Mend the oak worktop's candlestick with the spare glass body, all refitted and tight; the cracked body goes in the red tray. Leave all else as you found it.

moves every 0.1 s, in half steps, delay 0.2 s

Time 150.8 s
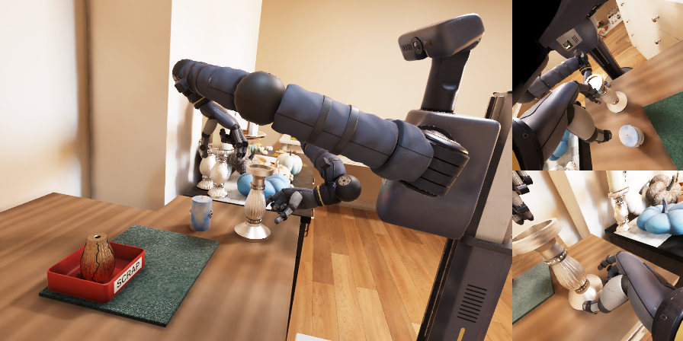C515 R521587454428558461453500588051t516502624i516592625m506544573r490541564l479539558e549534521 L481550450501600500400501504072t515497624i524410625m506409625r490459566l478461560e504507394

L474576502500486502500
L488558499500490502500t501500500
R502500500 L496538500500492502500
Rr500499501 L498522500
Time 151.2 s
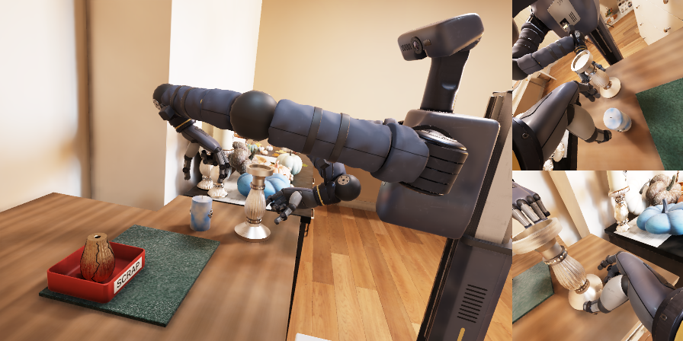C515 R521587454429559461453501588051t515502624i515592625m506544574r490541566l479539560e549534521 L473566451501600500400501493072t515497624i524410625m506409625r490459566l478461560e503516399

L500516500500498500500
L500514500500498500500
L500510500
hold
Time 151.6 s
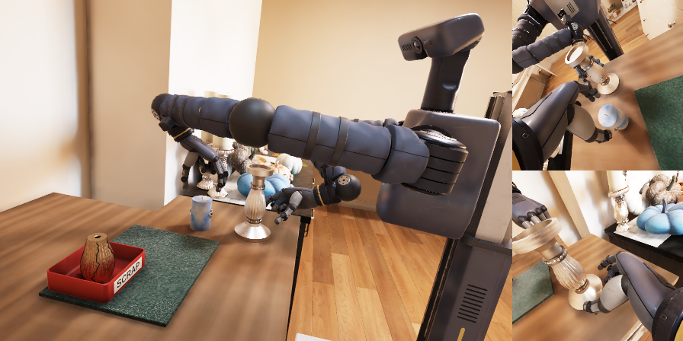C515 R521587454429559461453501588051t515502624i515592625m506544574r490540566l479539560e549534521 L472571450500600500401500489072t515497624i524410625m506409625r490459566l478461560e502519398

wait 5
L502498502
hold
hold
L502500500
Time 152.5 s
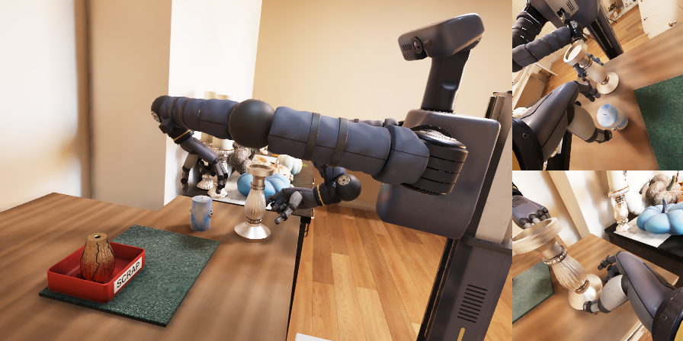C515 R521587454429559461453501588051t515502624i515592625m506544574r490540566l479539560e549534521 L472572450500600500401500489072t515497624i524410625m506409625r490459566l478461560e502520398

hold
Lt500499500i500501500m500502500
L500516500t500496500i500502500r500500499
L502536500t500499500
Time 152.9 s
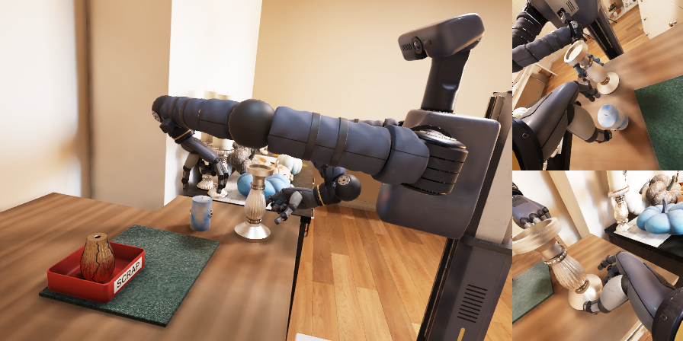C515 R521587454429559461453501588051t515502624i515592625m506544574r490540566l479539560e549534521 L473571451500600500401500489072t515496624i524410625m506410625r490459566l478461560e502520398

L502550500t500496500i500502500m500502500e500518498
L500552500t500499500
L500542500t500498500
L500528500t500492500i500505500m500504499r500500499l501500499
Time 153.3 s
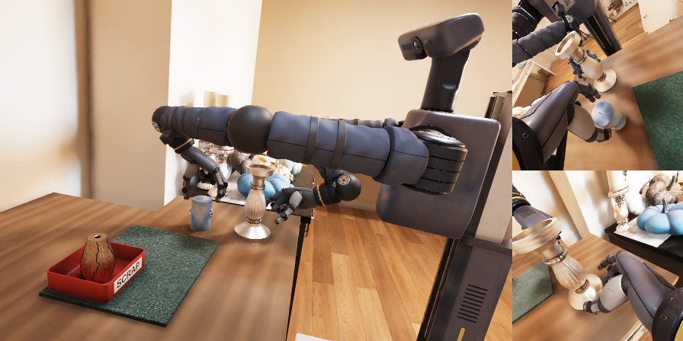C515 R521587454429559461453501588051t515502624i515592625m506544574r490540566l479539560e549534521 L473579451500600500401500489066t515494624i524412625m506412625r490459566l478461560e502522397

L500512500t499500500i500501500m500501500r500500501l501500500
Lt500494500i500504500m500504500r500500499l500500499
Lt500501500i500501500m500501500r500500501l500500501
L500500500t500499500i500502500m500502500
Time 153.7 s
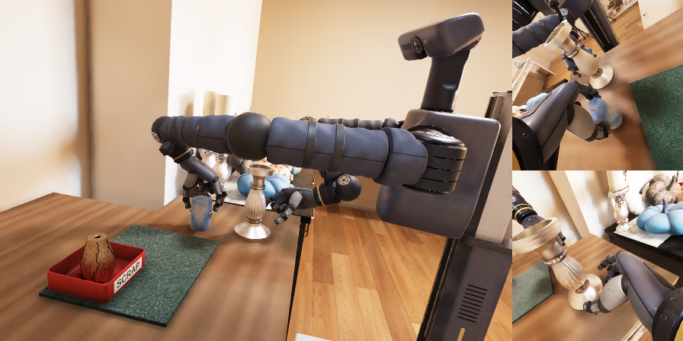C515 R521587454429559461453501588051t515502624i515592625m506544574r490540566l479539560e549534521 L473585451500600500401500489060t515490625i524415625m506415625r490459566l479461559e502526398

Lt500501500i500505500m500505500
hold
Li500505500m500505500
Lt500499500i500501500m500501500
Lt500492500i500503500m500502500r500500499l500500499
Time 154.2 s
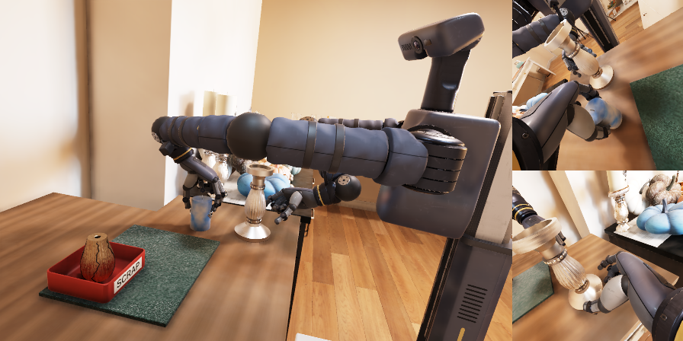C515 R521587454429559461453501588051t515502624i515592625m506544574r490540566l479539560e549534521 L473585451500600500401500489054t515489625i524420625m506420625r490459566l479461560e502526398

Lt501485499i499505500m500505499r500500497l500500497
Lt501482498i499508499m500507498l501500497
Lt501484498r500500497
Lt501483497i499511498m500510498r500500497l501499498
Ll501500498
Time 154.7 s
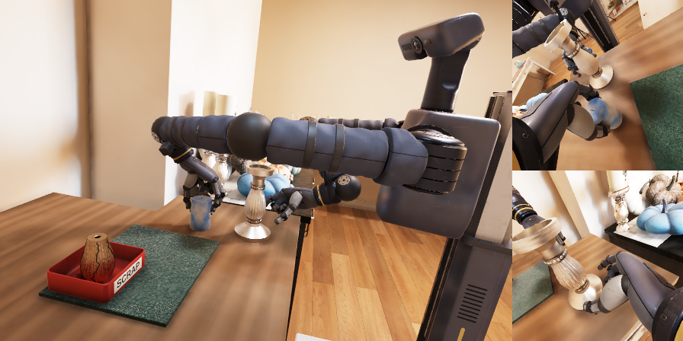C515 R521587454429559461453501588051t515502624i515592625m506544574r490540566l479539560e549534521 L473585451500600500401500489050t515486625i524421625m506421625r490460563l479461557e502526398

Lr500500497l500500498
Lt501482497r500500497l500500498
hold
L502480500r500499497l500499498
L502454500
L504424500
